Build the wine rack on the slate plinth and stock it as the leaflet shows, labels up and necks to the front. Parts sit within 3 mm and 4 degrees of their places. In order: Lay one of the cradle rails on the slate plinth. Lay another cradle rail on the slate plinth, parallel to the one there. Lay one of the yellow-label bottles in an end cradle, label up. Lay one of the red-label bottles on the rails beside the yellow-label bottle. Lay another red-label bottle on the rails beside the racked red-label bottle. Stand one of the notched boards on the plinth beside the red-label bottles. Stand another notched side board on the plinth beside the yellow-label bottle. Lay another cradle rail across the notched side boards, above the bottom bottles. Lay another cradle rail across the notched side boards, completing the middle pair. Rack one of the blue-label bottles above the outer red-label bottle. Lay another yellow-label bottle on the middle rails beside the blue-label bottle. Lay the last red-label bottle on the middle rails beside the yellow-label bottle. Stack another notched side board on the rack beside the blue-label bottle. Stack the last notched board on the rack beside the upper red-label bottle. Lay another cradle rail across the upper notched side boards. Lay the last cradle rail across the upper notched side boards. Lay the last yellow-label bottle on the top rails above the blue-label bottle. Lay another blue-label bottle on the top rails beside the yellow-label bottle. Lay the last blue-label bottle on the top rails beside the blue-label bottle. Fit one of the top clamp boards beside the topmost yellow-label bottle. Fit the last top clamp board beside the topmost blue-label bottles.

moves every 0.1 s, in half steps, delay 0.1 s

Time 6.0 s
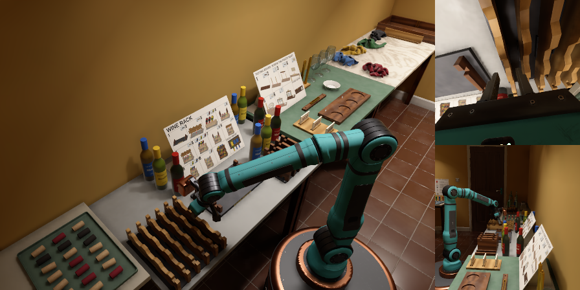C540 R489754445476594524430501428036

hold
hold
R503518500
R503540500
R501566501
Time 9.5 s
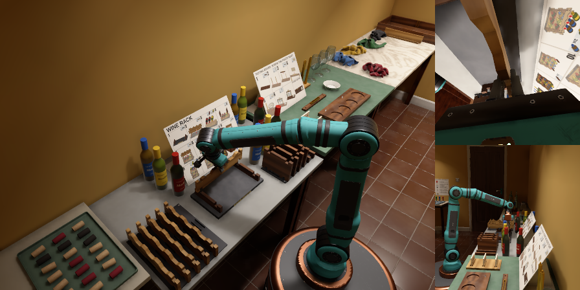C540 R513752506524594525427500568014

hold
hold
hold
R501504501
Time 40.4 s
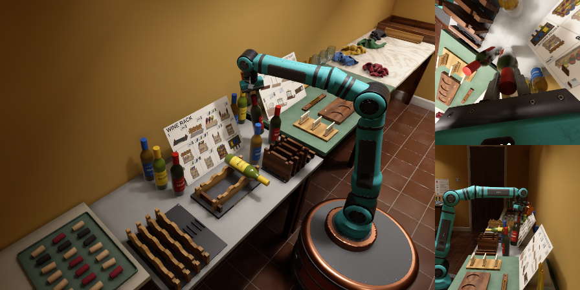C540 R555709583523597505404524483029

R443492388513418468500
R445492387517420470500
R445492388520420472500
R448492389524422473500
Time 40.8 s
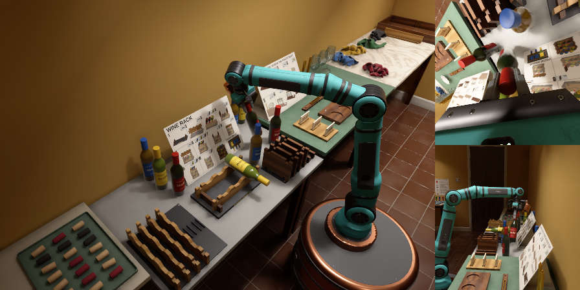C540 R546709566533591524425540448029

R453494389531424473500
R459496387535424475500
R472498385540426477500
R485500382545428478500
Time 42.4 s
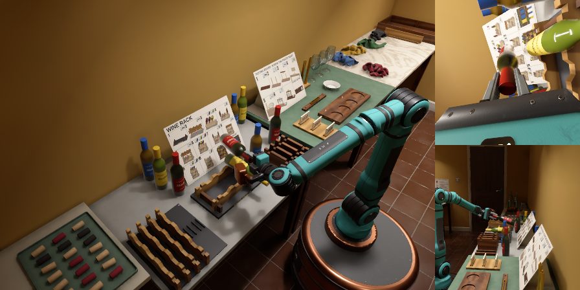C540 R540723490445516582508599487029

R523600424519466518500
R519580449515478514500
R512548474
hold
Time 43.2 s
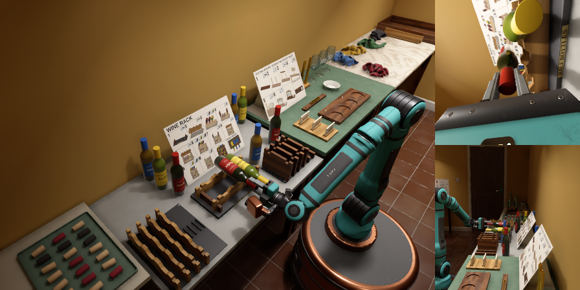C540 R543741477429503570502600497029

hold
R503492500505498506500
R503498500508498506500
R506510499511496505500
R507520497512494503500
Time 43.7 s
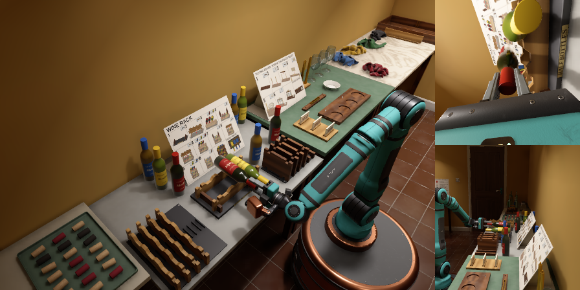C540 R543741477428503569502600498029

R507528496
R506530497508494501500
R507532497
R506530499
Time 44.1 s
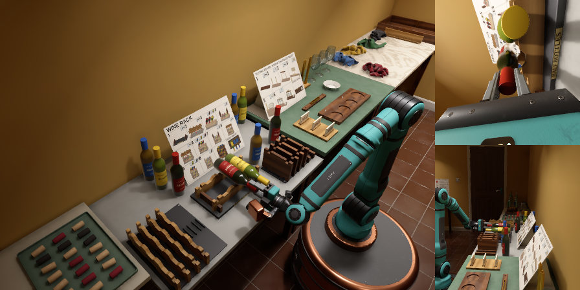C540 R544745476426501567502600501029

R504524501
R503516499
hold
R503502500504500505500
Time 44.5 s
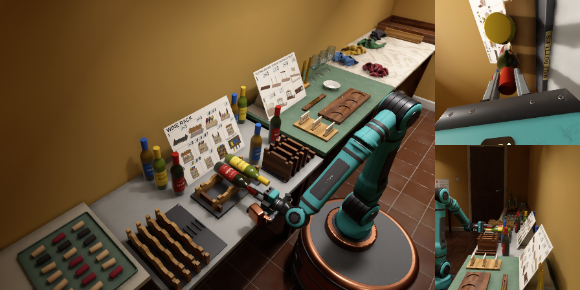C540 R544750476425500567502600502029

hold
hold
hold
hold
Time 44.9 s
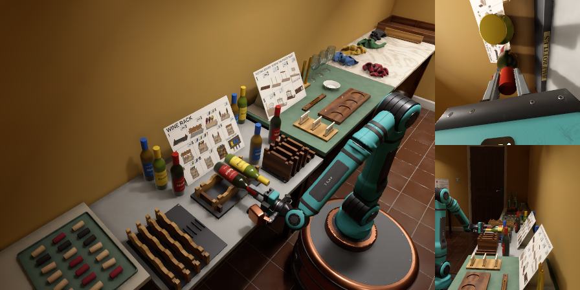C540 R544751476425499566501600503029

R502498499497500497521
hold
hold
R503498500500500500500
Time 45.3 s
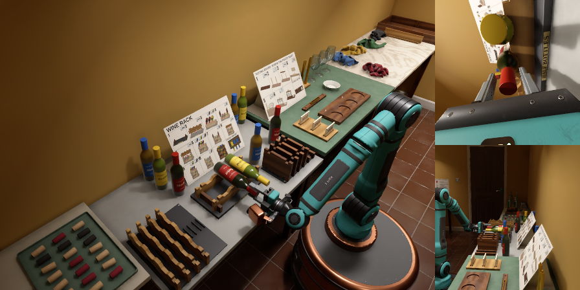C540 R544750476425500566502600502050

R511498491
R525498477
R553496460499506499500
R585492446495516494500
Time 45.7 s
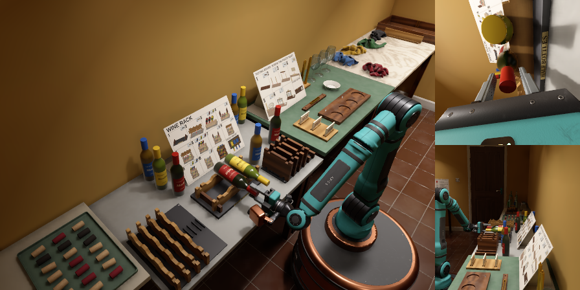C540 R546751474425500566502600502050

R616484452488534489500
R636474471478554483500
R636462504468572481506
R622452541461586479500
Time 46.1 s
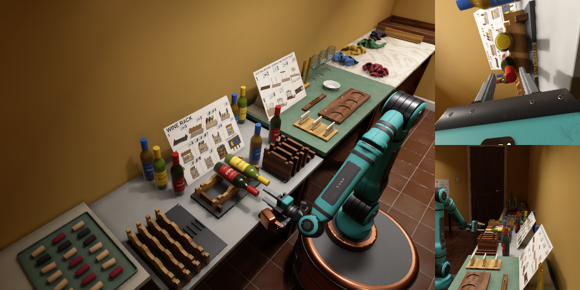C540 R561749468437508577507600495050

R598442568456592481500
R575432591453594483500
R554424609452594489500
R538416620449594495500
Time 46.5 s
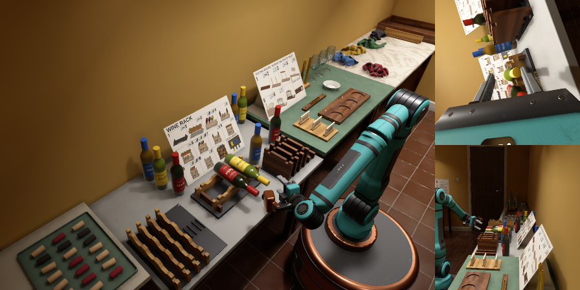C540 R576739480483534593508594467056

R525410625451594501500
R516404626451594507500
R510404626452592513500
R507404626454590519500
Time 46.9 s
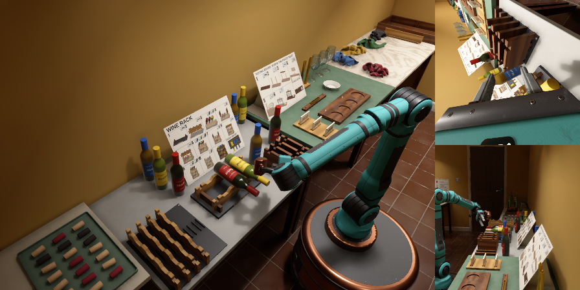C540 R579726498524557579485582445056

R504406628457590524500
R503410628462590529500
R503418629466592533500
R503428631470592537500
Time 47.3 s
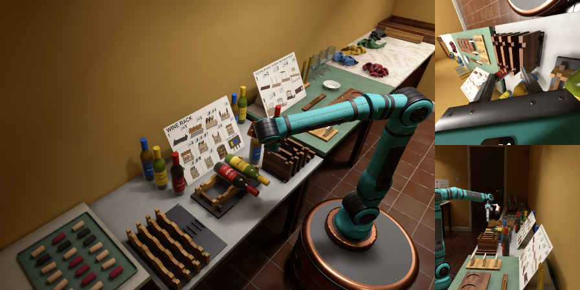C540 R579715514544573552454568443056

R507440632474594537500
R509454634479594540500
R511466635485594541500
R514478637490596542500
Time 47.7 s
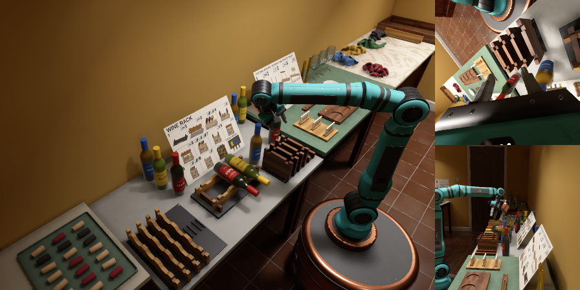C540 R580707534545587518420549466056

R517488638496596541500
R520498640501596541500
R523506641506596539500
R524512643511598538500
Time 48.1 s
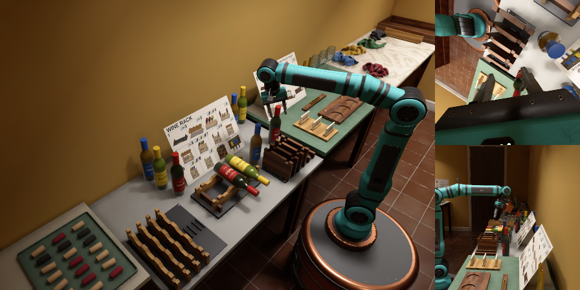C540 R582705554529596496405530509056

R526518644516596536500
R526524640520594532500
R525528629521584528500
R524528604518568519500
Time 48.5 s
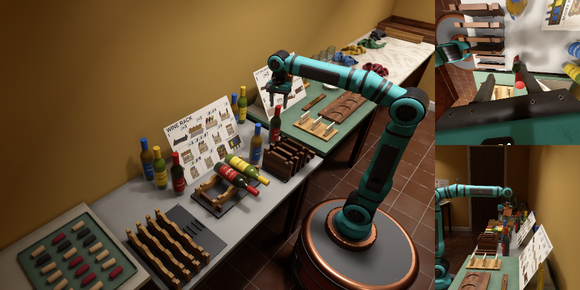C540 R586709577507600494420509559056

R518524574515548514500
R512516543510528508500
hold
hold
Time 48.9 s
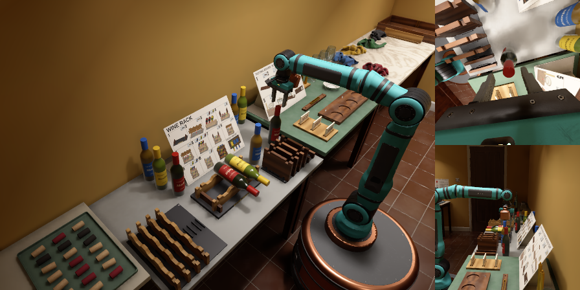C540 R588712586500600499434501575056

hold
hold
R503520500
R503542500
R503570500
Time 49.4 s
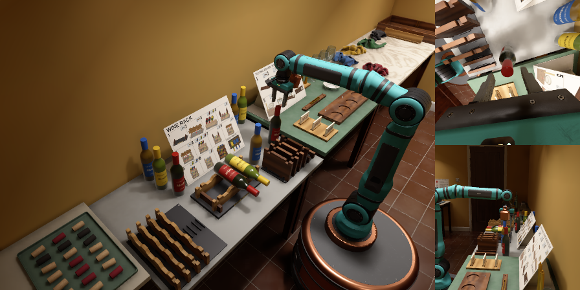C540 R588712587500600500434500576056

R503582500502500501500
R503574500
R503556500502500501460
R501530498500500500460
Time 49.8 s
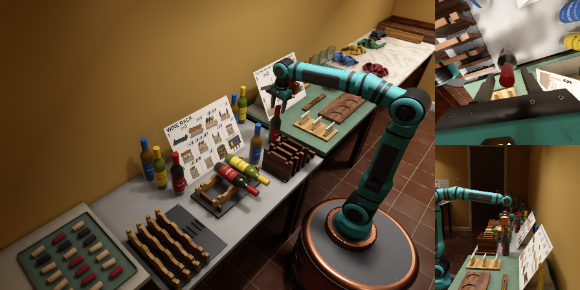C540 R588723587500600500434500575056

R501514498500500500460
R501506498500500500471
R500502500
R500484500
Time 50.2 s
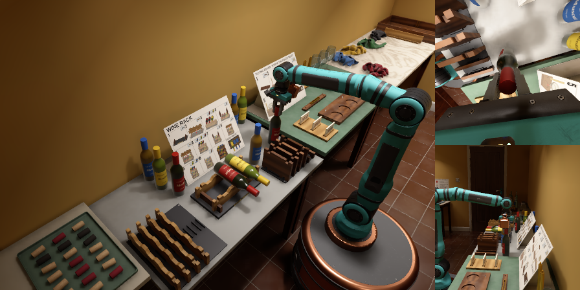C540 R588727587500600500434500575029

R500458500
R501422498
R501388493500496500500
R487380475500478500500
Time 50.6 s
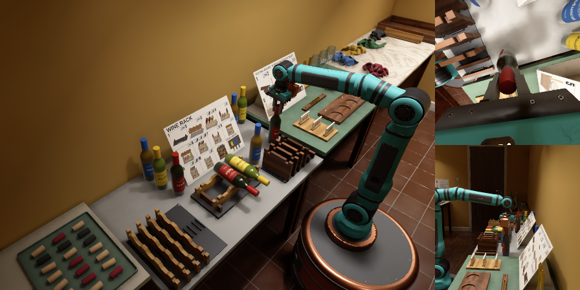C540 R588723587500600500434500575029

R469380457498458496500
R453388433497436494500
R444394418494424491500
R441404406494416490500
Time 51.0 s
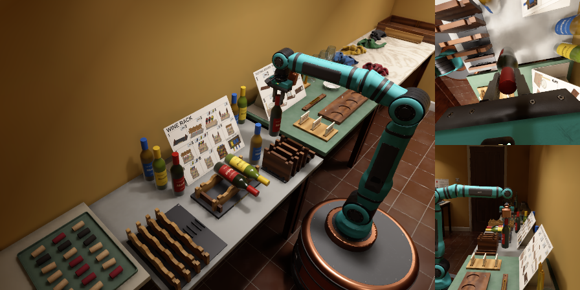C540 R583705581503600499420503561029

R444414400494412487500
R446424395496410484500
R450434391495410483500
R453446386498412478500
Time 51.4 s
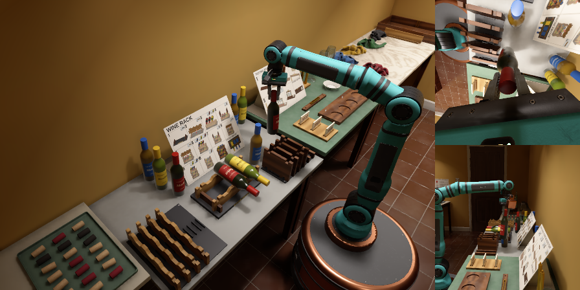C540 R576694569510599498404510526029

R458458383500412476500
R463472377503414472500
R469486373506414470500
R476500369510418467500
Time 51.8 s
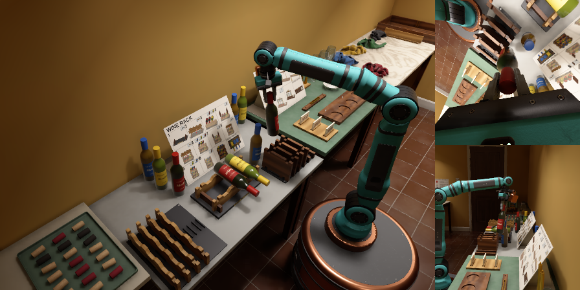C540 R569688552522597506404523482029

R478514366517418465500
R483524362522422464500
R484534360527422465500
R483540361531426466500
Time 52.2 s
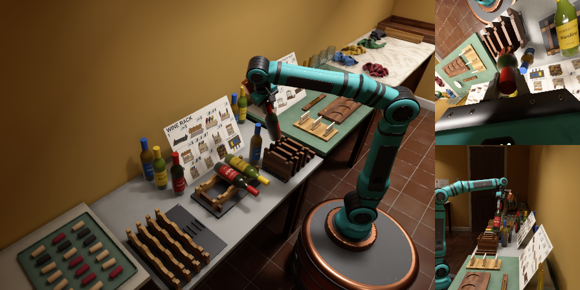C540 R565689533532591525425541447029

R480542364536426468500
R476540366540428470500
R469536369545428473500
R461530375547428477500
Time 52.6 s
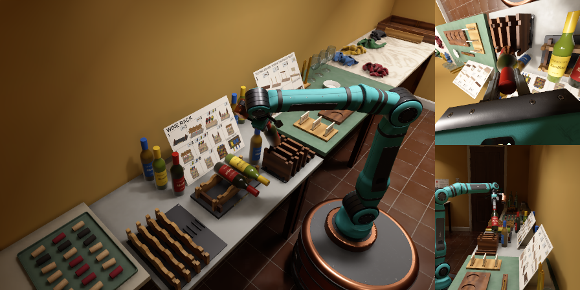C540 R562696513531579553458562434029

R453524381551428481500
R444520386553428488500
R438518393554428493500
R432524399553428498500
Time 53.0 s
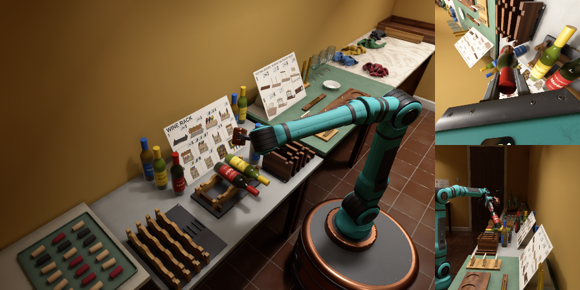C540 R555701495513559579489580442029

R427534406553428503500
R426556410552428508500
R426578415551428513500
R432606420548428517500
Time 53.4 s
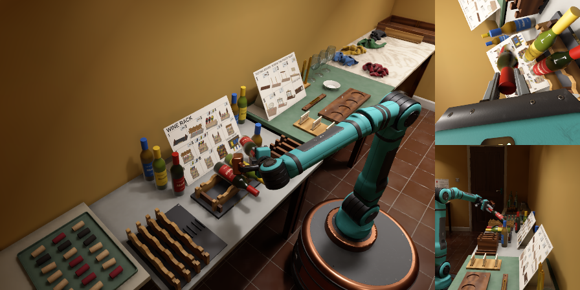C540 R544706480480537591507593464029

R438626426545430519500
R448640435537434521500
R458640444532442520500
R469622459523456517500
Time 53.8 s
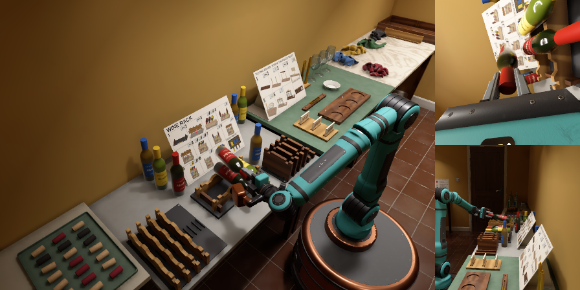C540 R534723469445513582507599489029

R482594474515472514500
R492558489510486510500
hold
R501506502
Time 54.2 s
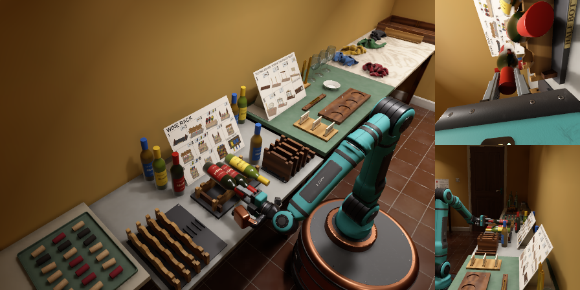C540 R530740463429503570502600498029

hold
hold
hold
R503494500505500506500
hold
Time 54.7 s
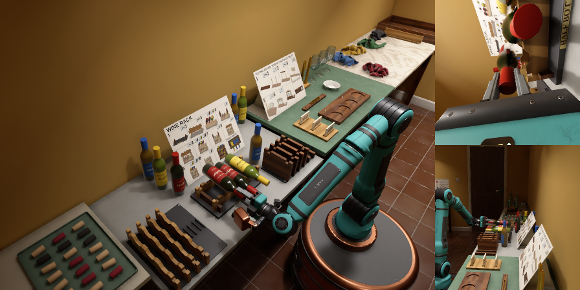C540 R529741463428502570502600499029

R503504497508496506500
R505514494510494504500
R507524492511490502500
R508530494511492498500
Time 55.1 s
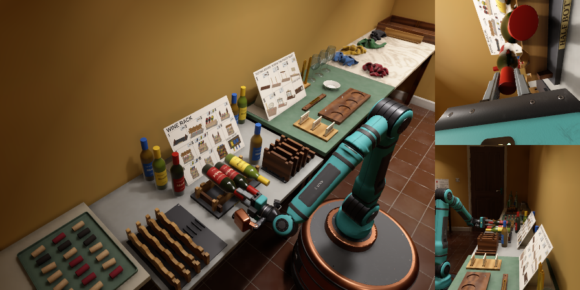C540 R530743463427500568501600501029

R506530495
R506532498
R504528499505498503500
R503520500
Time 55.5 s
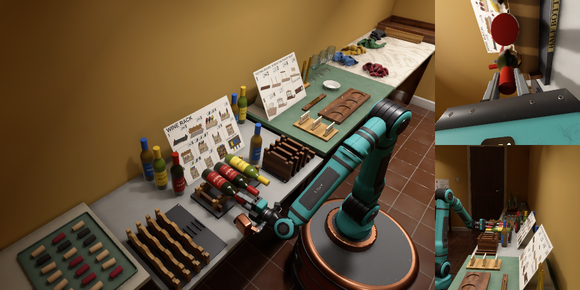C540 R530749462425500566503600503029

R503510500
R503504501
hold
hold
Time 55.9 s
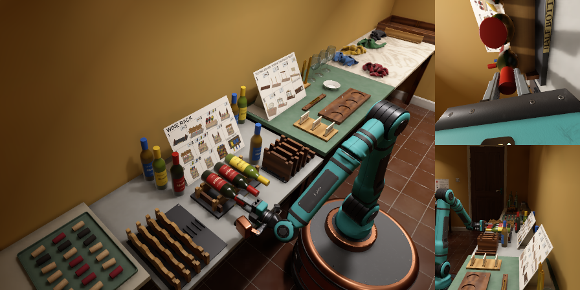C540 R530751462424498565501600504029

hold
R502496500503500503500
hold
hold
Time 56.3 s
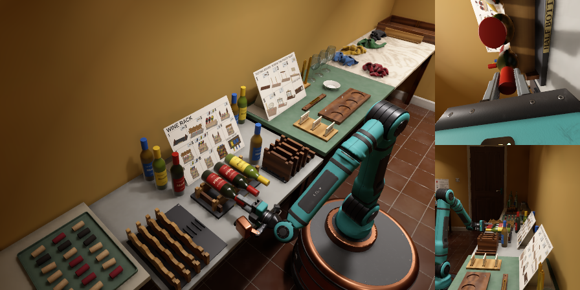C540 R530751462424498565501600505029

hold
R502496500498500498521
hold
hold
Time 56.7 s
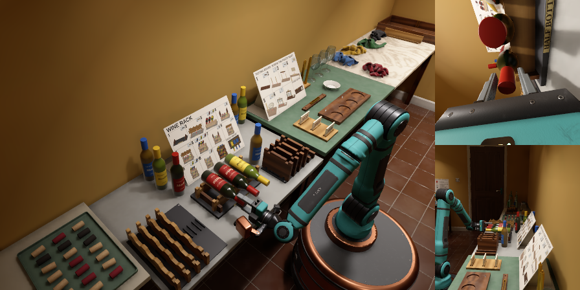C540 R530751462424498566501600505050

R502498501500500500500
R509498495500500500500
R523500481499500498500
R545500466497504497500
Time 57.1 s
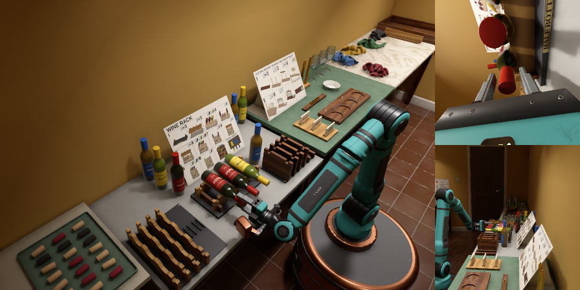C540 R530751462424499566502600504050

R572494455491510495500
R604486459482522490500
R636472474469540483500
R657460494453558479500
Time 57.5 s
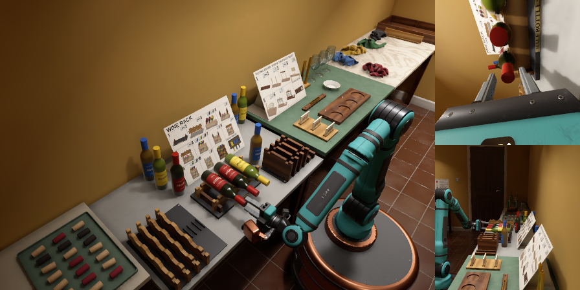C540 R543750455430506571506600497050

R665452521443570479500
R657446547434576481486
R635442578429578488500
R610438605426578494500
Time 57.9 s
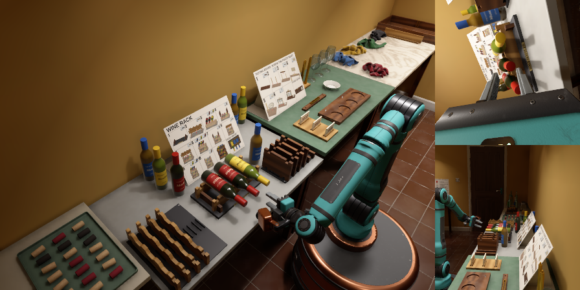C540 R563744459456531584509595469036

R582436629425576503500
R560436642426572510500
R543436646428566517500
R532438644430562525500
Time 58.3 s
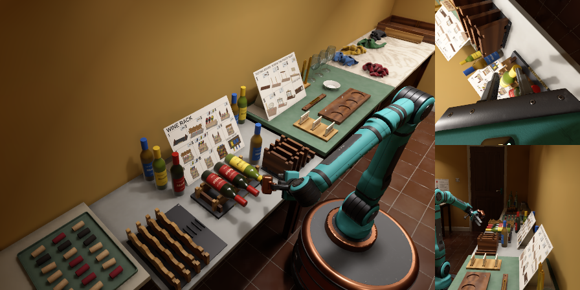C540 R575735477487562577491577436036

R528444637433558531500
R524450630435554537500
R521468625441550543500
R519488623446546549500
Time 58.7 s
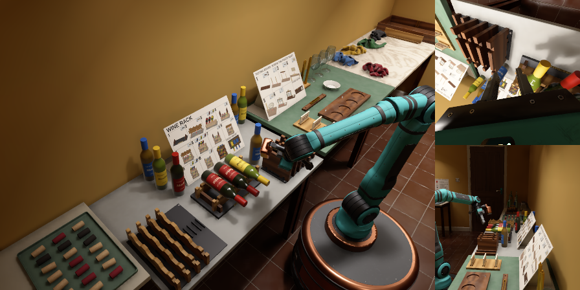C540 R579728497496584553461548421036

R516514621454540553500
R513548617461534554500
R510570606471528548500
R507574582480520539500
